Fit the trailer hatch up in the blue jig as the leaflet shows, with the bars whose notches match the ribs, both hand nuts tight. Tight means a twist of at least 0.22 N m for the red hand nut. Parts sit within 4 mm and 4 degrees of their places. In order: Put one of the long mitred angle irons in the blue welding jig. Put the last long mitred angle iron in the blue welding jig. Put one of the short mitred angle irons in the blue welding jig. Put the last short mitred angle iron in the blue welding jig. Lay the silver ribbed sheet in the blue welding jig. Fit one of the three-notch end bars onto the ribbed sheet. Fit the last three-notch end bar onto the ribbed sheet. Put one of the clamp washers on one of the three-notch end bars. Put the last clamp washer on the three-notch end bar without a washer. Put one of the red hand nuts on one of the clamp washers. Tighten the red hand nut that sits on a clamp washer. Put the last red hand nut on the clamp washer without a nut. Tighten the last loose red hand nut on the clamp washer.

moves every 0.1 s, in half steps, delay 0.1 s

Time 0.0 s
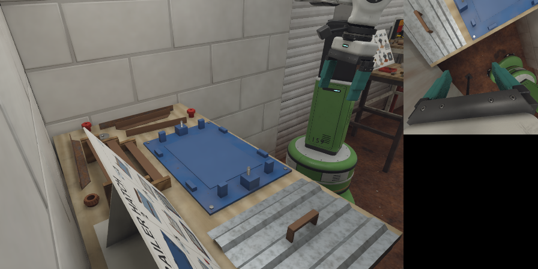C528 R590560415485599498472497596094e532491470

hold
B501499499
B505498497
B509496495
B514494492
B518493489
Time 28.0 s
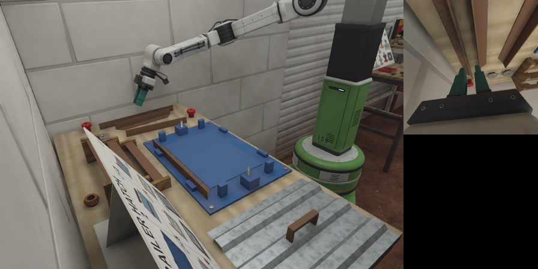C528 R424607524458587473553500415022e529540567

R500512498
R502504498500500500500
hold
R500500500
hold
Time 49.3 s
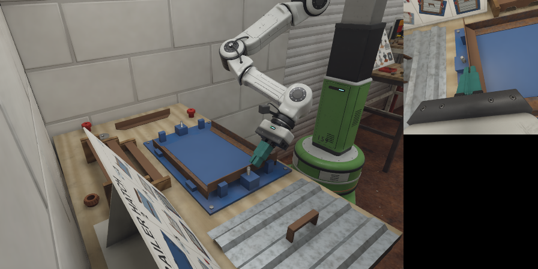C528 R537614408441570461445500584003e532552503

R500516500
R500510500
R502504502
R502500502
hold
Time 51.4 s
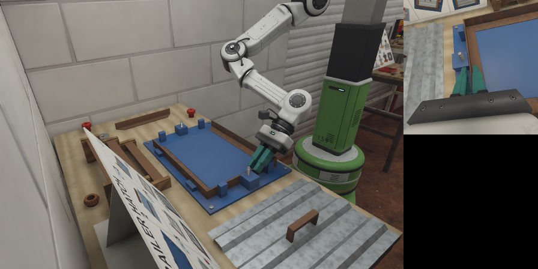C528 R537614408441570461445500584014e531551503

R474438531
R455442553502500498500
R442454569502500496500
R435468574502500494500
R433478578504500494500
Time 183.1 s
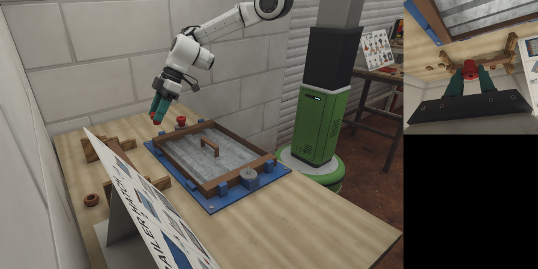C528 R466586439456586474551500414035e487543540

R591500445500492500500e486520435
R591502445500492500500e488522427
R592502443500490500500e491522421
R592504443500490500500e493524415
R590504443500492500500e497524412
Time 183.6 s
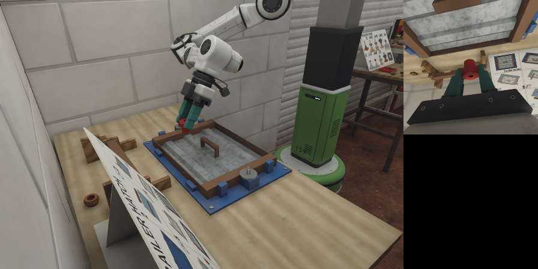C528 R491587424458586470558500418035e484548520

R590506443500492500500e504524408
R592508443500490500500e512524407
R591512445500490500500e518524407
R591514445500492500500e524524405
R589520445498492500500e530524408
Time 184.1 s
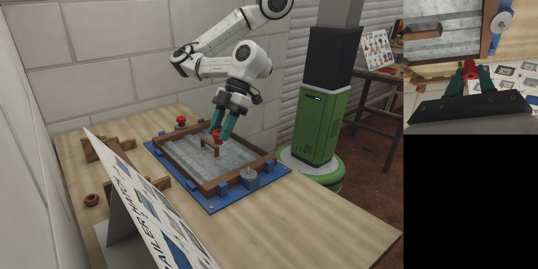C528 R515590409460586468564501423035e487555494

R585526447498492500500e533524416
R567540460e534524440
R546548473e528524466
R523542487
R506526496
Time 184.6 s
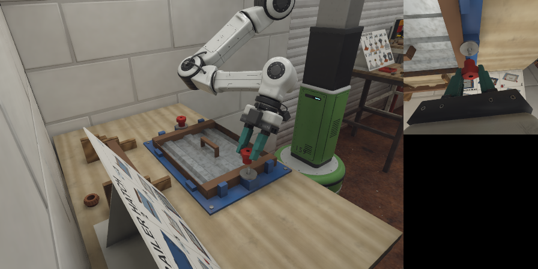C528 R531600399461586466567500425035e495561480

R500510500
hold
R500500502
hold
hold
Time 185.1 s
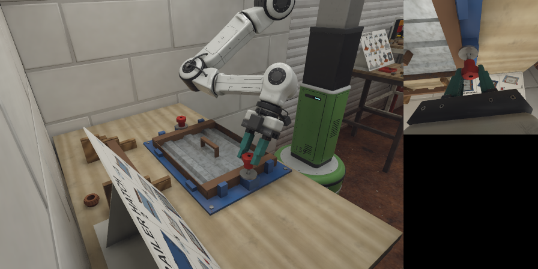C528 R531601399461586465567500426035e495562481

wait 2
R500498502
R500504502
R500512502
R500516500
R498516500
R496518500
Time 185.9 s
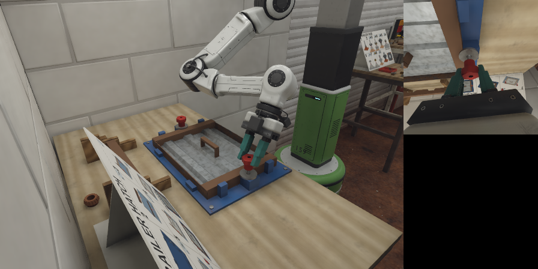C528 R531604400462586465567500426035e496563482

R496514500
R498510500
R496504500
hold
hold
R496504500500500502519
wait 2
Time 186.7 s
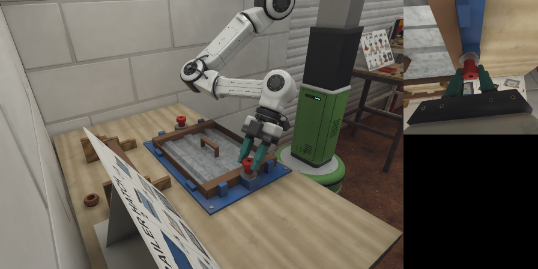C528 R531606400462586465567500426035e496564482

hold
hold
hold
hold
hold
R502500500504498496500
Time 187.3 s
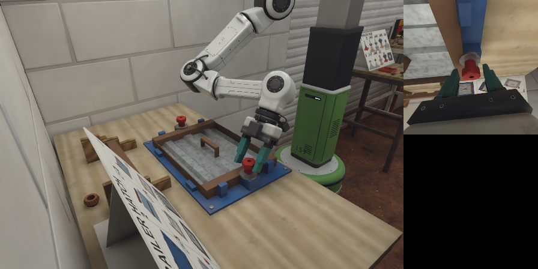C528 R530607400462586466567500426054e496563482

R502502500508494492500e492488498
R502502500515488489500
R502502502521484485500
R504502502525482481500
R502502502525480479500
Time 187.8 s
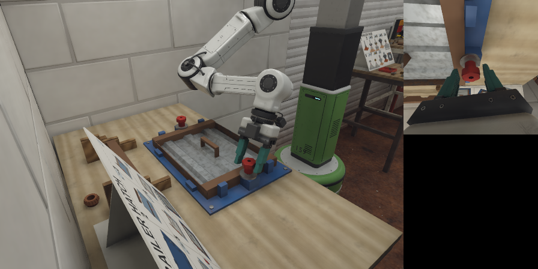C528 R531607400475594476575503434054e494560481

R502502502525480479500
R504500504525480479500
R504500504525480481500e489474481
R502500502523482483500
R502498502517486487500
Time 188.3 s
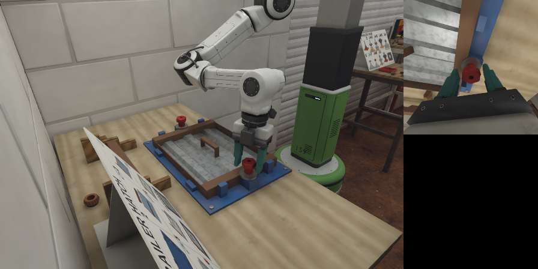C528 R532608401496600495586501449054e491554477

R502498502511492491500
R500498502506496494500
hold
R500500500
hold
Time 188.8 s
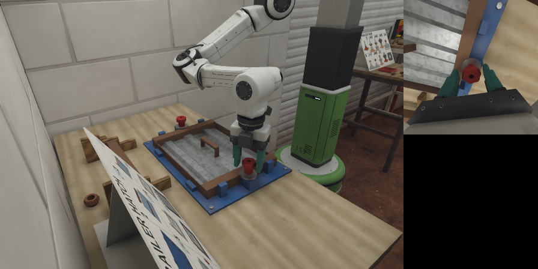C528 R532608401500600501588500453054e491553476

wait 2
R500500500500458500500
R500500500500416500500e481460489
R500498500500398500500
R500498500500396500500
R500500500500398500500e485454487
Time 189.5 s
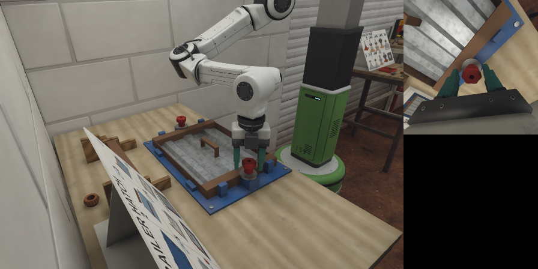C528 R532608401500600501598500520054e487545473

R500500500500398500500
R500498502500398500500
R500498502500398500500
R500498500500398500500e491456485
R500500500500396500500
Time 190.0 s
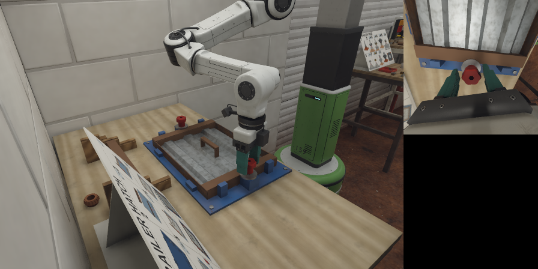C528 R532608401499600500549500587054e484533470

R500500500500396500500
R500500500500398500500
R500498500500398500500e497460486
R500498500502398500500
R500498500500398500500
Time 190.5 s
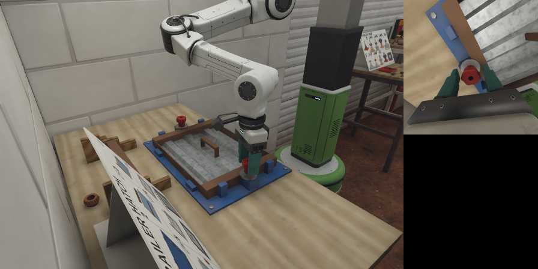C528 R532608401499600500456500590054e483523466

R500500500500398500500
R500498500500398500500e501466488
R502498500500398500500
R502498500500396500500e505462482
R500500500502404500500
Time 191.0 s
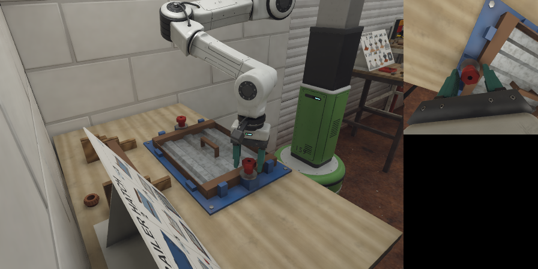C528 R532608401499600499401499516054e484514463

R500498500500440500500
R500500500500478498500
hold
R500500500500500500460
R500498500500502500460
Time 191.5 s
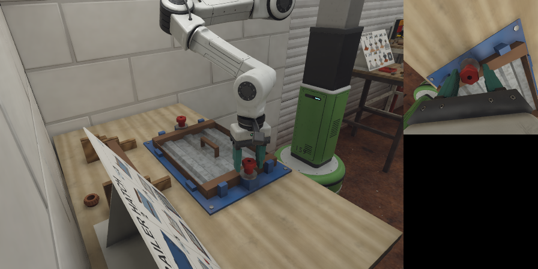C528 R532608401500600500402500479054e484511462

R500498500500502500460
hold
R502500502500500500460
R498500500500500502463
hold
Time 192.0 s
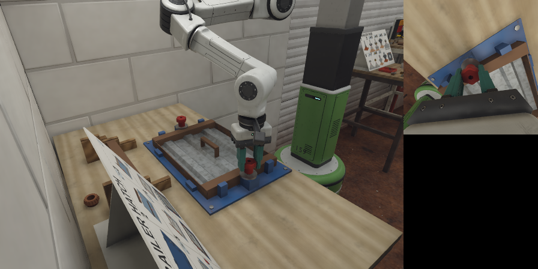C528 R532608401500600500402500479035e484512462

hold
R496502500500506500500
R496502500500542500500
R496502500500582502500
R496502500500600502500e497532512
R496502500500604502500
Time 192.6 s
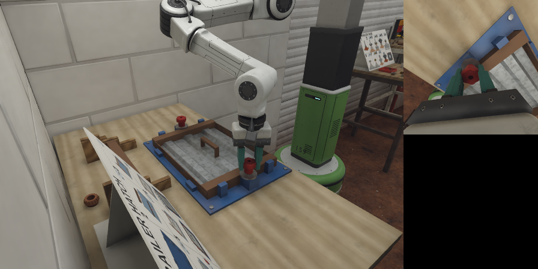C528 R532608401500600500404500528035e483516464

R496502500500606502500e499530510
R496502500500606502500
R496502500500604502500
R496502500500604500500
R498502500500606500500e503536512
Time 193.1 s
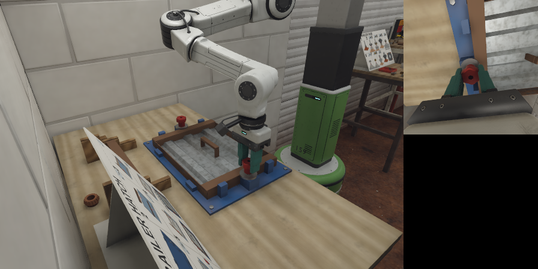C528 R532608401500600500459500591035e483526468

R498502500500606502500
R498502500500604500500
R498502500500604500500e507542512
R498502500500604500500
R498502500500604500500e509540513
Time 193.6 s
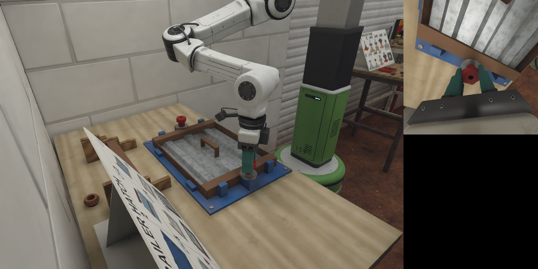C528 R532608401500600500551500586035e485536471

R498502500500604500500
R498502500500604500500
R498502500500604500500e515544513
R498502500500606500500
R496502498500606500500e519544511
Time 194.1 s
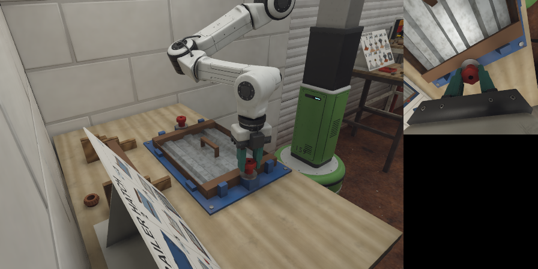C528 R532608401500600501600500508035e488548475

R496502498500604500500
R496502498500604500500
R496502500500604500500e525546512
R496502500500604500500e510518507
R496502500500598500500e506512504
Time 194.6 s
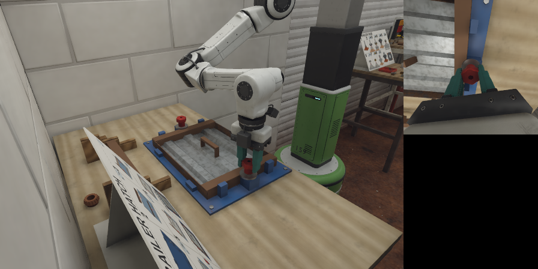C528 R532608401500600500564500423035e494558477

R496502500500562500500
R496502500500524500500
hold
hold
R496502500500502500514
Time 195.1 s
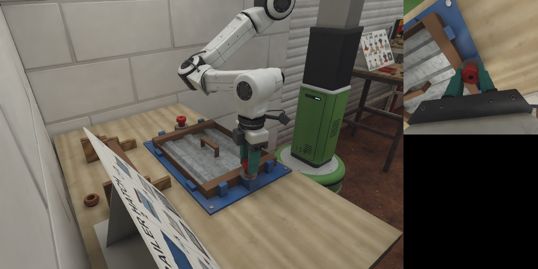C528 R532608401501600500531500405035e495560477

hold
hold
hold
R500500500
hold
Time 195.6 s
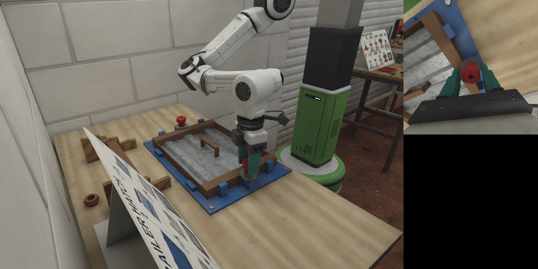C528 R532608401501600500530500405049e495560478

R500500500500498500500
R500498500500488500500
R500496500500472500500
R500498500500442500500e482468493
R500498500500412500500
R500498500500398500500
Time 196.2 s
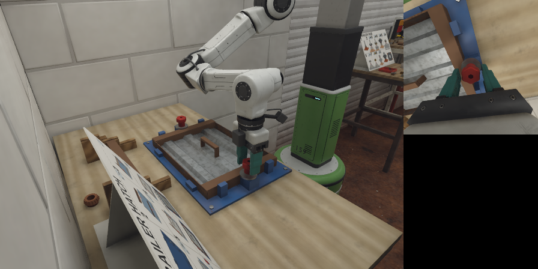C528 R532608401500600501559500419049e491554476

R502500502500394500500e477452487
R500500500500394500500
R500498500500394500500
R500498500500394500500e483452487
R500498500500394500500
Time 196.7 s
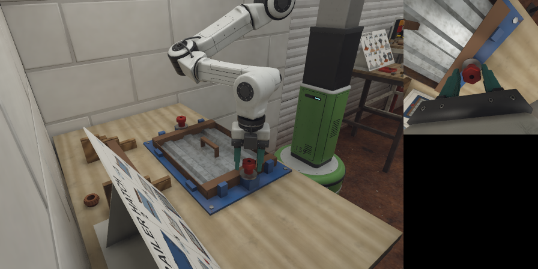C528 R532608401500600500600500505049e486541473

R500500500500394500500
R502500502502394500500e491458485
R500498500502396500500
R500498500500396500500e493456486
R500500500500394498500
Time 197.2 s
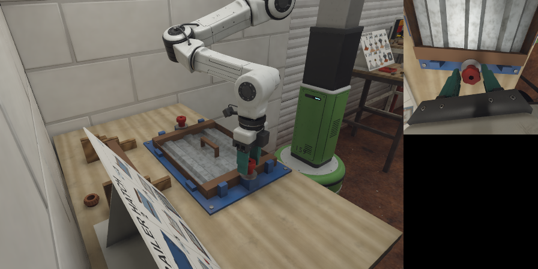C528 R532608401499600501551500586049e484530469

R500500500500394500500
R500500500500394500500e499462484
R500498500500394500500
R500498500500394500500
R500498500500394500500e501466488
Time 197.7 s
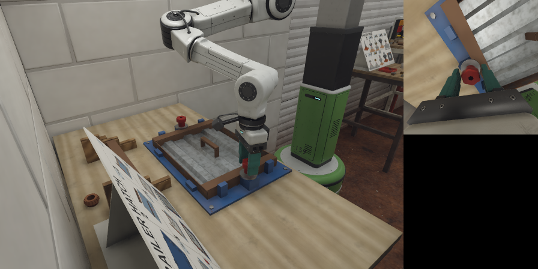C528 R532608401499600500456500590049e483520465

R500500500500394500500
R502500500500396500500e503464486
R500500502500396500500
R500498500500394500500
R500498500502394500500
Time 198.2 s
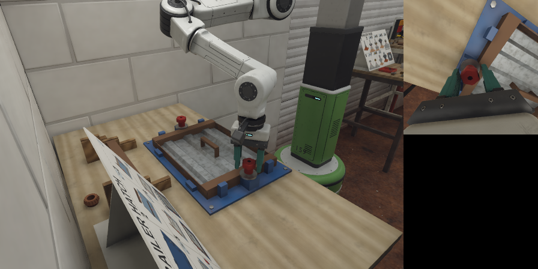C528 R532608401499600499401499513049e484511462

R502498500502394500500e509468481
R500498500500394500500
R500498500500402498500
R500500502500438500500e504480492
R500500500500478500500
